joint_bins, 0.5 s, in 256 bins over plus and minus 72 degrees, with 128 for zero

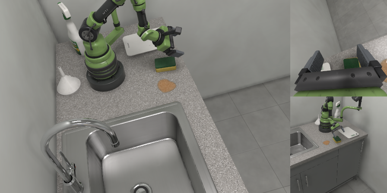R joints -25 43 136 133 57 17, 275 209 1041, 42 64 -65, 53 -75 -40, 94. Camera 791 -640 1828, -45 50 -74, 83 53 -15

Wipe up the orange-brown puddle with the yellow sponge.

116 134 139 160 126 94 255
